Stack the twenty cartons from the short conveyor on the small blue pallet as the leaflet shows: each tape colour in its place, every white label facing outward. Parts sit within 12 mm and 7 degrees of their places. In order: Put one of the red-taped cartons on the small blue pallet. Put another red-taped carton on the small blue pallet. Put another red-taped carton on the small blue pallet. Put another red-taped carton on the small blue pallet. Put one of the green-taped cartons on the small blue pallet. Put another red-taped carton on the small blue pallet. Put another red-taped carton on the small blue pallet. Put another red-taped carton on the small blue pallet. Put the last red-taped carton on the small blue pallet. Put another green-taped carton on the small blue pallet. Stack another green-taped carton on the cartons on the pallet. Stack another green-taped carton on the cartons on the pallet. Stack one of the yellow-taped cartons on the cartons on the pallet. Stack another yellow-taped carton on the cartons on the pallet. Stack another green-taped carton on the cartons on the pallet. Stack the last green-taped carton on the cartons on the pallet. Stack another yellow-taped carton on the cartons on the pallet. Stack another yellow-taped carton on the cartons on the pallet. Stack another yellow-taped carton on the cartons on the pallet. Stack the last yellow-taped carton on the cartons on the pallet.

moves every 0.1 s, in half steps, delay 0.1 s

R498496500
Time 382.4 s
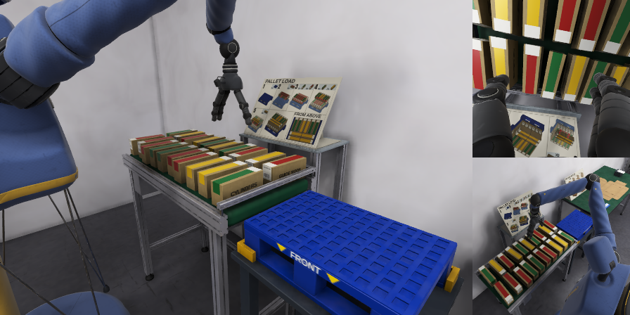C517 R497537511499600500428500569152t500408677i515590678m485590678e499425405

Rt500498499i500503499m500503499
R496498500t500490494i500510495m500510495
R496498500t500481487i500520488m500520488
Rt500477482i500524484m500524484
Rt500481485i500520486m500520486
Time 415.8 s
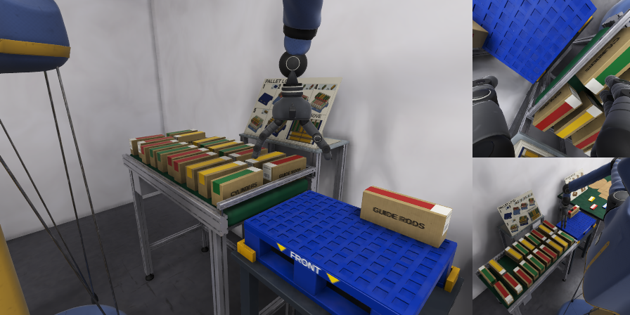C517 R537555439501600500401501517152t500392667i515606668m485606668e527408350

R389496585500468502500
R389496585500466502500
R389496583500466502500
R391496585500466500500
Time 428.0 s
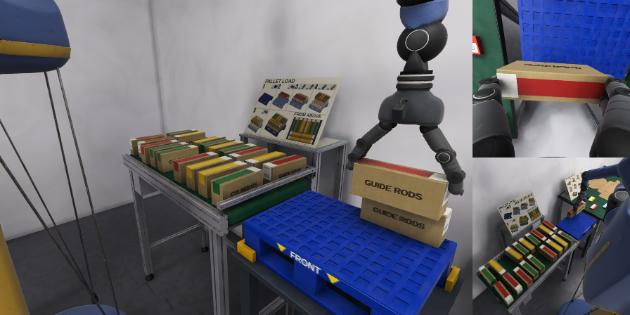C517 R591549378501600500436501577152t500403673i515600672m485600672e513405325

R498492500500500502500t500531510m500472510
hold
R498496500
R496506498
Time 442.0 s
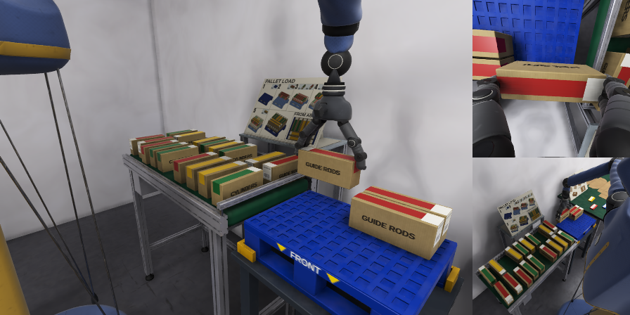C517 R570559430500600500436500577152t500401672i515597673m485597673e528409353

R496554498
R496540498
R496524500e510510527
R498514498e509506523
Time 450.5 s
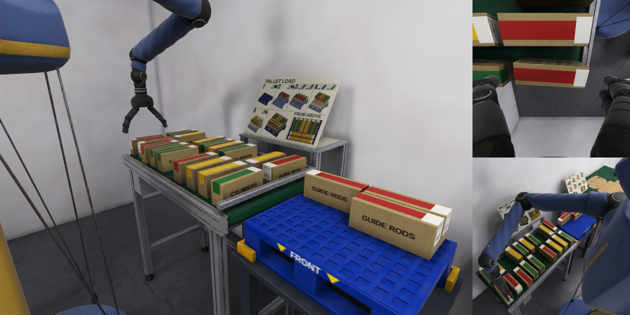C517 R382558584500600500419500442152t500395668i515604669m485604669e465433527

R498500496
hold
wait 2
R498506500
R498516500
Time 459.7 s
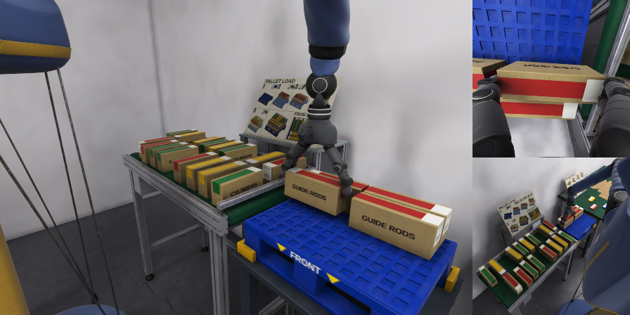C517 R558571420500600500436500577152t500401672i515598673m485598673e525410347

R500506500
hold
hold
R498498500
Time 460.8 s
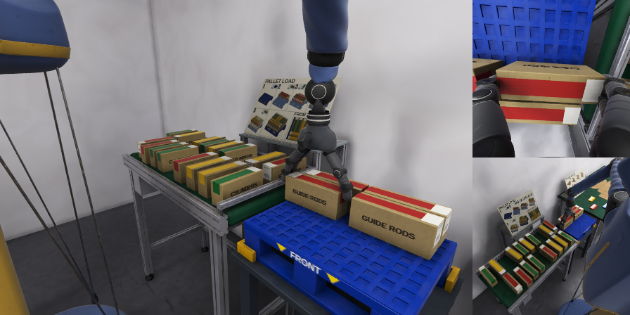C517 R558573420501600500436500577152t500398670i515599673m485599673e526410348

R498494498t500498498i500504497m500504497
R498490500498498498500t500494496i500507495m500507495
R496490500496500496500t500495497i500505497m500505497
R496488500492500494500
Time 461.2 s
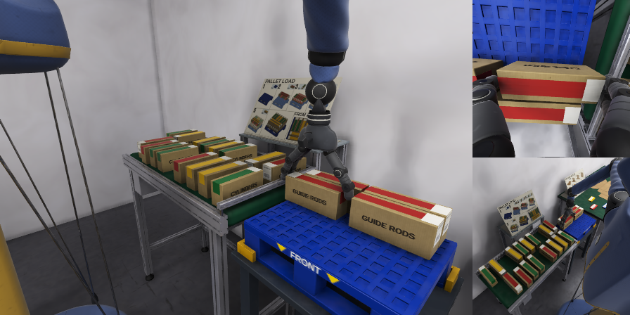C517 R558572420501600499435501576152t500394667i515604669m485604669e526410348

R498486498487500491500t500499500
R502484496487500491500
R505486490489500491500
R511490479494500494500
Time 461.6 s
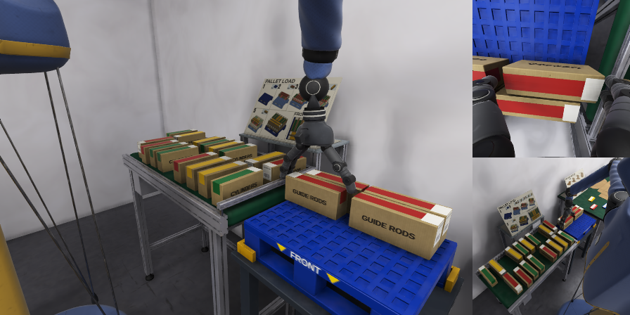C517 R559570419507599492436511576152t500392667i515606668m485606668e527410350

R517494475
R518494471498500498500
R517494475
R511494481
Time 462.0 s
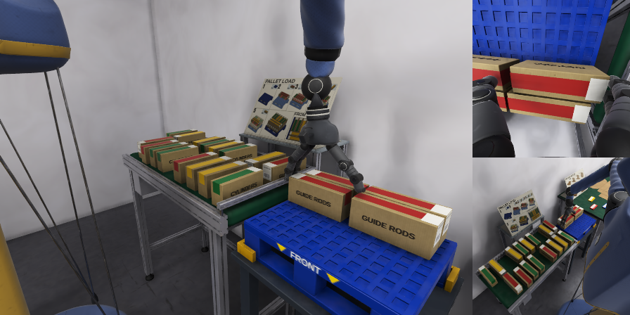C517 R563569414509599489436514575152t500392667i515607667m485607667e526409348

R505492490i500498501
R500484498m500498501
R494476504
R492472506i500498501
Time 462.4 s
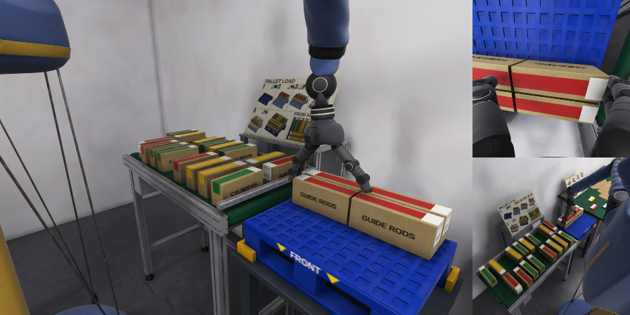C517 R564568413509599489436514575152t500392667i515606668m485606668e525409346

R492474504i500500501m500500501
R494482502i500501500m500501500
R496490500i500501500
hold
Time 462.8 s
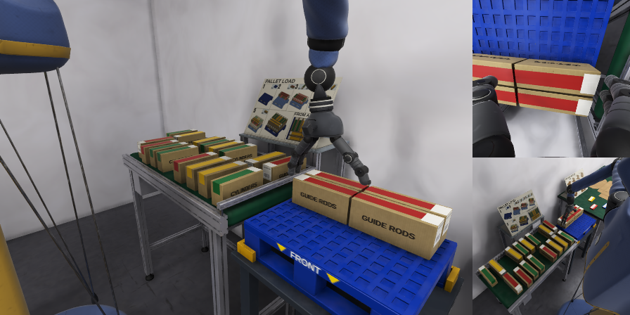C517 R563564414509599489436514576152t500392667i515606668m485606668e524409345

R496496500
hold
hold
R498486498502500502500t500502501i500498501m500498501
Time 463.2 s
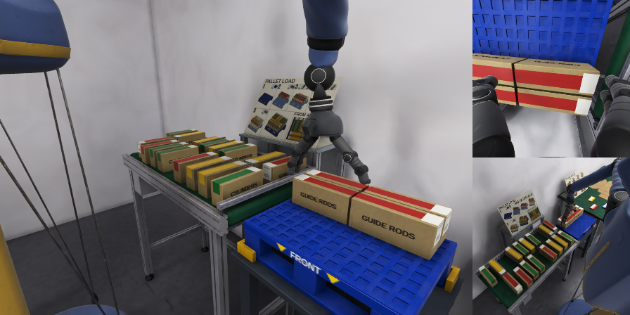C517 R563563414509599489436514576152t500392667i515606668m485606668e524409345

R494476502
R481466513504496504500
R466464528504488504500t500501501i500499501
R441470548504480504500
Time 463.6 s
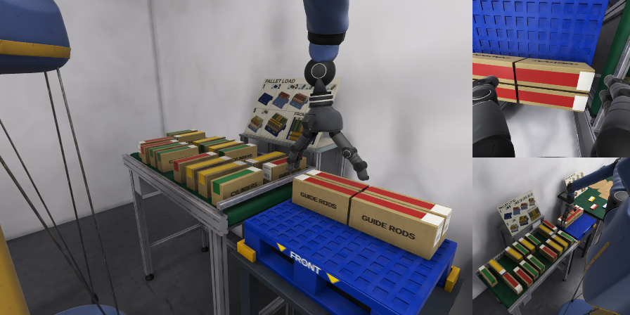C517 R561559416507599492434511574152t500394667i515605669m485605669e522408341

R418478569502474504500
R403488582500470502500
R397494590502468502500
R395498590502466504500
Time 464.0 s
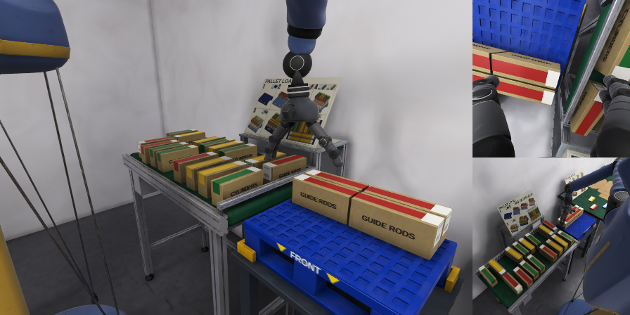C517 R544555431507600495420509560152t500394668i515604670m485605669e526408348

R395498586500466504500
R395496588500466502500
R395496590502466502500e533510588
R395498588502468504500
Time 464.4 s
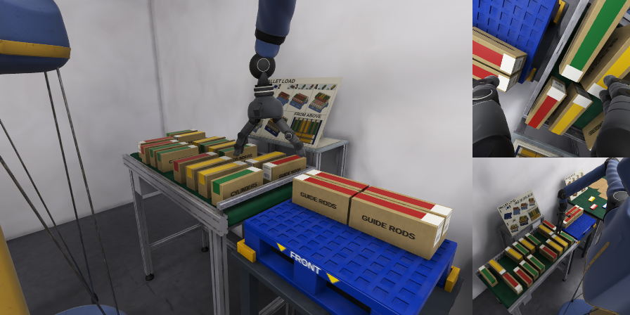C517 R522555449507600497408508539152t500394668i515604670m485605669e532411364

R390494597502464504500
R389496593500464502500
R393498589500466504500
R393496589500466504500e514514629
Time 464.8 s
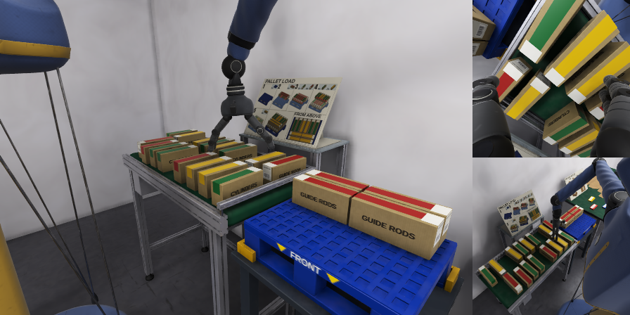C517 R500555468506600499401506515152t500394668i515604670m485605669e537414390

R393496589500466504500e508512636
R395496590500466502500e502514638
R395496588500466502500e492520637
R395496590500468502500e484516641
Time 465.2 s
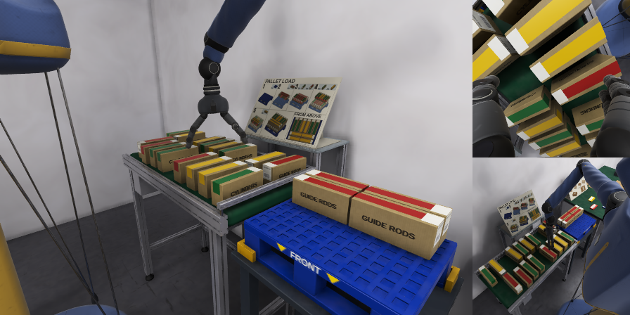C517 R478555487504600500401504490152t500394668i515604670m485605669e537417422

R395498590500466504500e472518642
R395498590500466504500e464516640
R395496588500466502500e460514635
R393496589500466502500e450514635
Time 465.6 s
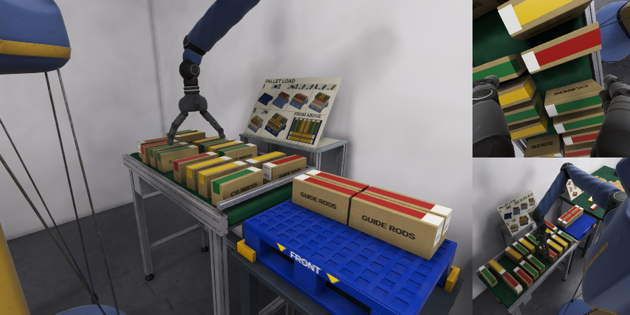C517 R456555507502600500406502465152t500394668i515604670m485605669e530420454

R395496586500468502500e444514628
R399498586500468502500e441516618
R405498582500470502500e440514606
R424504563500476502500e449510581
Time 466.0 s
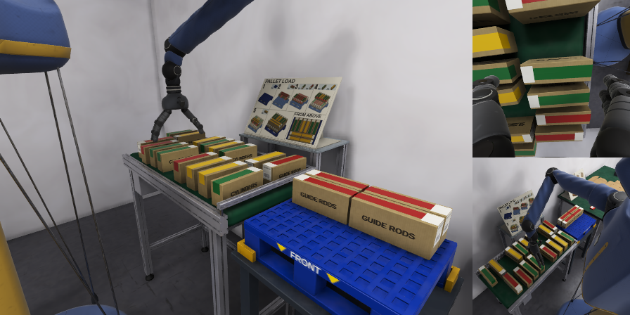C517 R434555525501600500417501444152t500394668i515604670m485605669e516423480

R443508546500482502500
R468512526500490502500
R487510509500496500500
R496506500
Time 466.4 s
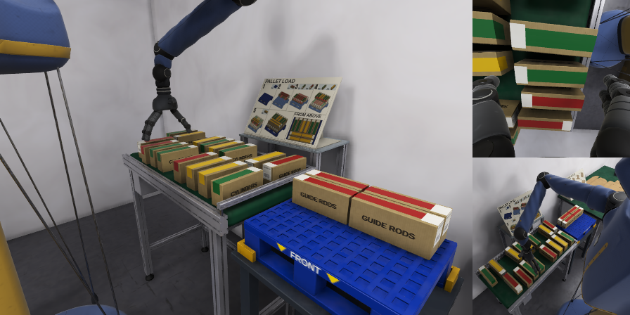C517 R424558534500600499424500435152t500394668i515604670m485605669e510425489

hold
hold
hold
R496506500
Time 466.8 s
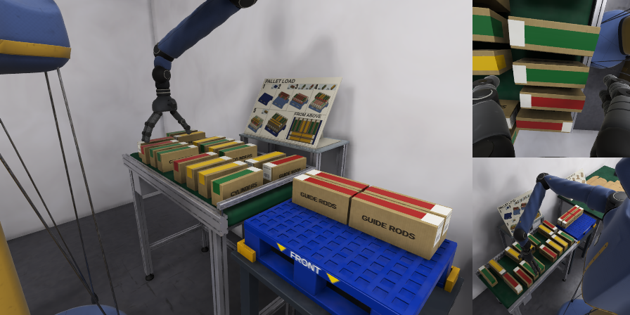C517 R424559534500600500424500435152t500394668i515604670m485605669e510425490

R498516500
R498530500502500500500
R498542500
R498548498
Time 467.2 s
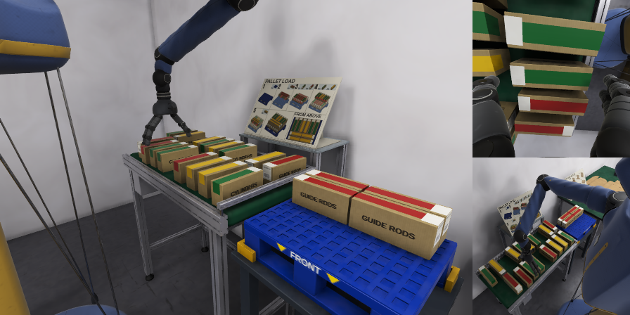C517 R424565534500600500424500435152t500394668i515604670m485605669e509430489

R498544500
R498534498500500500500
R498520498e498512498
R498508498e500500500
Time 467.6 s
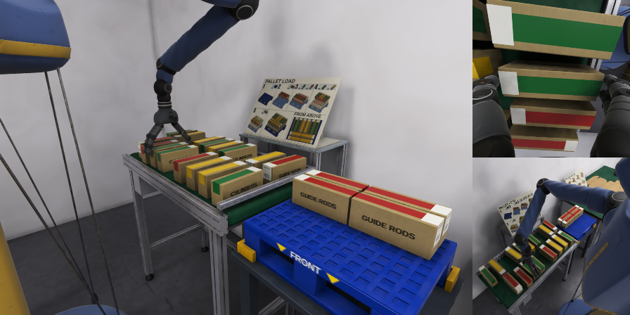C517 R424573534500600500424500435152t500394668i515604670m485605669e507435490

Re504500496
hold
R498498500
Rt500506504i500495504m500496503
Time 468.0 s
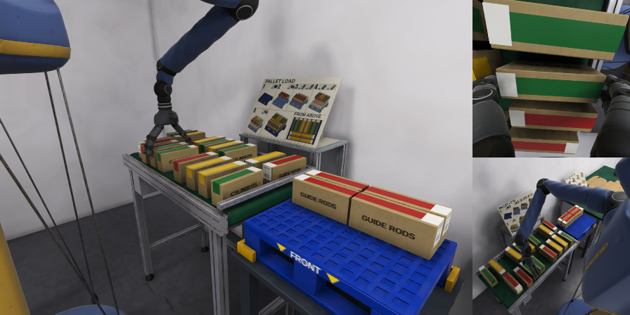C517 R424573534500600500424500435152t500394668i515604670m485605669e507435490

Rt500514508i500487508m500488508
R498500498i500486508
Rt500501501i500498501m500492505
Rt500511505i500489505m500492503
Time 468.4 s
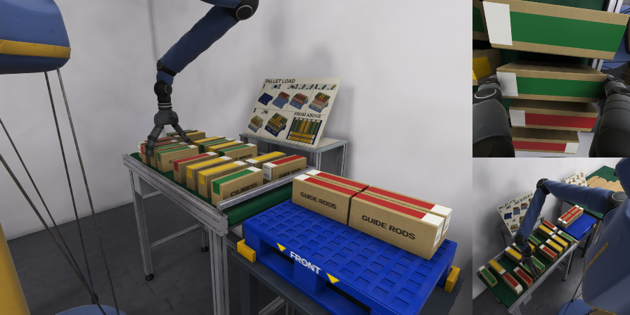C517 R424573534500600500424500435152t500399671i515600673m485600673e508435490

Rt500524509i500480508m500483506
Rt500536512i500471510m500475508
Rt500534511
Rt500533510i500471509m500476508
R498500498
R498492498
R498478498
R496448498
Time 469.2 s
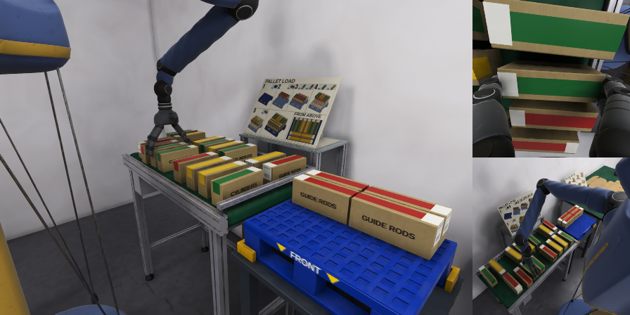C517 R424573534500600500424500435152t500403673i515597674m485596674e508434489

R496416500
R498386498e518430495
R502374492500502500500e521418489
R517386479500512500500e532426468
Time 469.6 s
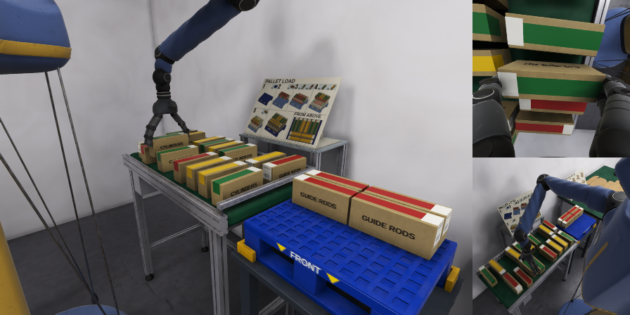C517 R424555534500600501424501435152t500403673i515597674m485596674e512421488

R534414458498522500500e541448445
R558452430498534500500e557474410
R577478411498544500500e567488382
R584494401498548500500e564498368
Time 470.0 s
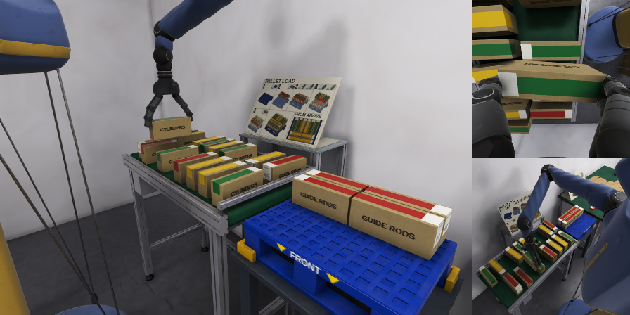C517 R434540523500600501413501451152t500403673i515597674m485596674e523413471

R586496399498550500500e559500356
R584498399498550500500e553498349
R582498399498548500500e545494343
R582498403500548500500e534492338
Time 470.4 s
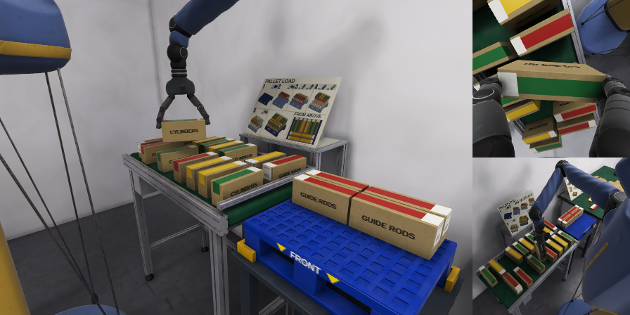C517 R453540502499600500401500485152t500403673i515597674m485596674e534413440

R582498403500548498500e526496334
R586500401498548498500e518496329
R584498401498548500500e506492327
R582498401500548500500e493492324
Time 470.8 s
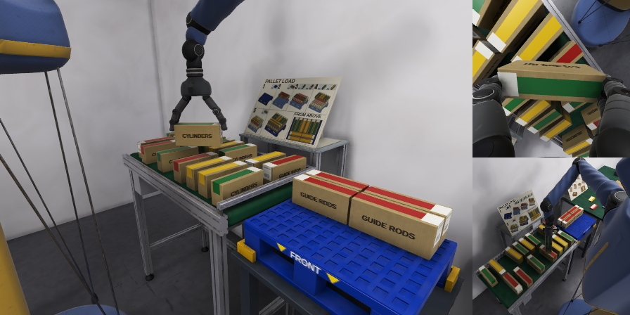C517 R471541482500600500402500521152t500403673i515597674m485596674e538411405

R582496401500548500500e482492327
R580498401500548498500e474492331
R578498399500550498500
R576498395498550498500
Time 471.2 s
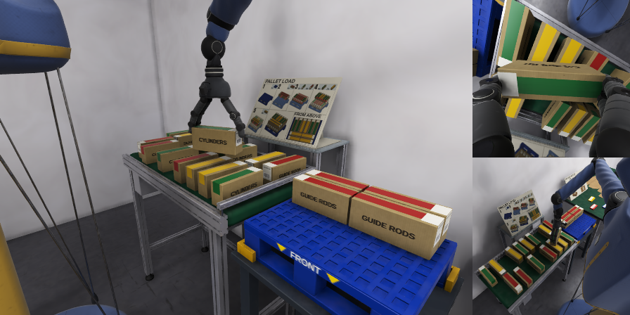C517 R490541461500600501416499554152t500403673i515597674m485596674e534410370

R576498391498550500500
R576498391500550500500e437490352
R575498387500550498500e430496362
R575498387500550498500e426500374
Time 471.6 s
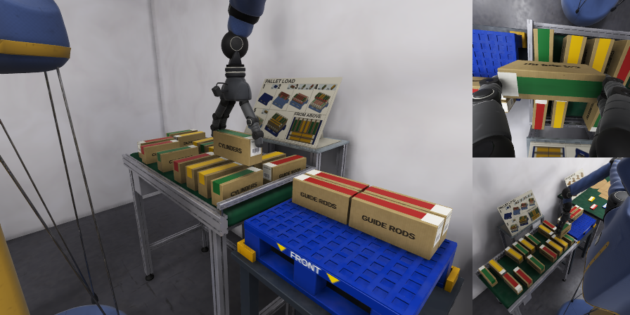C517 R507542438499600500441499581152t500403673i515597674m485596674e521408339

R575496387500550498500
R575498389500550498500
R577498387498552498500e433496412
R575498389498550500500e437502426
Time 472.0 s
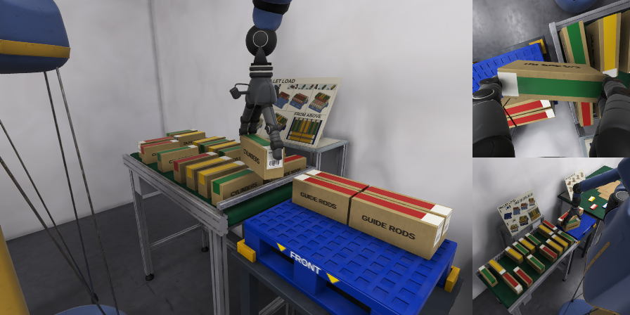C517 R524542415500600501475499597152t500403673i515597674m485596674e507407317

R577498389500550500500e442498437
R577498387500550498500e447494445
R575496389498550498500e455502457
R577496389498552498500e462504464
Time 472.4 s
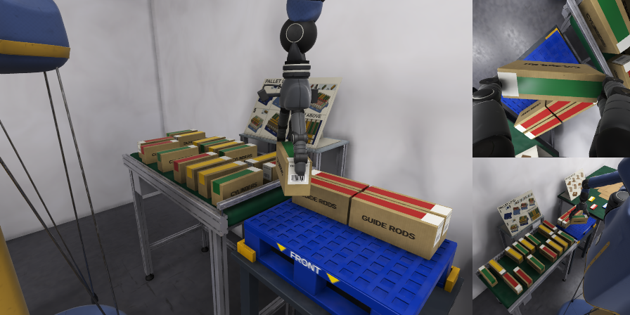C517 R540543391499600500512500599152t500403673i515597674m485596674e495407304

R576498391500552498500e468504472
R575498389500550498500e477506479
R575496389498550498500e487508489
R576498395498548498500t500533510i500472509m500479507e496512496
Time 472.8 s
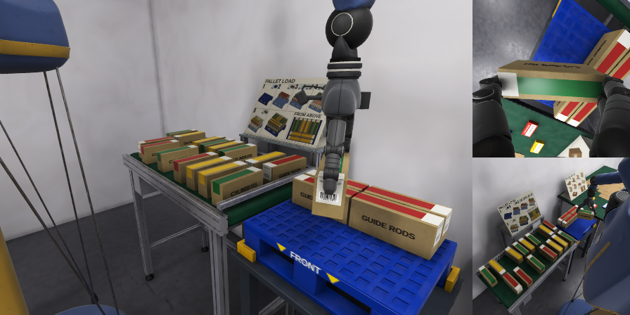C517 R557543367499600501548500588152t500403673i515597674m485596674e488408299

R572500399498546498500e502514502
R559508416498540498500
R541514441500528498500
R522518469498516498500
